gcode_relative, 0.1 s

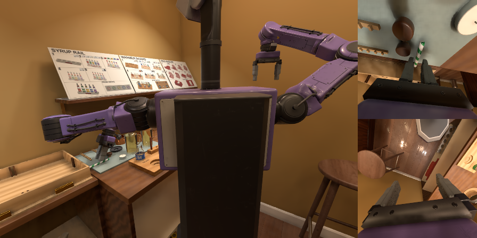R 378 -313 425, 0 0 -100, 0 100 0, 94. L 273 562 45, -43 25 -87, -52 -86 0, 22. Base. Camera -479 62 428, 97 8 -23, 7 -100 -4

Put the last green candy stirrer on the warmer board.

T2 G91 G1 X-0.2 Y0.6 Z-3.5
